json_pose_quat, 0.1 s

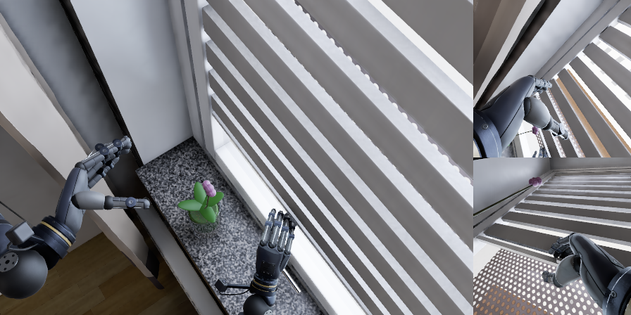R 497 -384 308, 98 -16 -8, 8 -1 100, 40, tips 15 19 124, 21 75 125, 3 74 126, -12 75 122, -27 76 109. L 422 -131 708, 45 -88 -15, -89 -45 0, 96, tips 15 12 123, 21 -106 124, 4 -106 125, -13 -107 122, -28 -104 102. Camera 133 -340 1427, 42 5 -91, 11 -99 -1
{"right": {"position": [0.497, -0.384, 0.308], "rotation": [0.517, 0.560, 0.476, 0.438], "gripper": 0.040, "thumb": [0.015, 0.019, 0.124], "index": [0.021, 0.075, 0.125], "middle": [0.003, 0.074, 0.126], "ring": [-0.012, 0.075, 0.122], "little": [-0.027, 0.076, 0.109]}, "left": {"position": [0.422, -0.131, 0.708], "rotation": [0.341, 0.648, -0.397, 0.554], "gripper": 0.096, "thumb": [0.015, 0.012, 0.123], "index": [0.021, -0.106, 0.124], "middle": [0.004, -0.106, 0.125], "ring": [-0.013, -0.107, 0.122], "little": [-0.028, -0.104, 0.102]}}

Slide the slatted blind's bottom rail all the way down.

{"right": {"position": [0.496, -0.384, 0.261], "rotation": [0.506, 0.571, 0.486, 0.426], "thumb": [0.015, 0.020, 0.124], "index": [0.022, 0.075, 0.125], "middle": [0.003, 0.073, 0.125], "ring": [-0.012, 0.073, 0.121], "little": [-0.027, 0.077, 0.109]}, "left": {"position": [0.422, -0.131, 0.707]}}
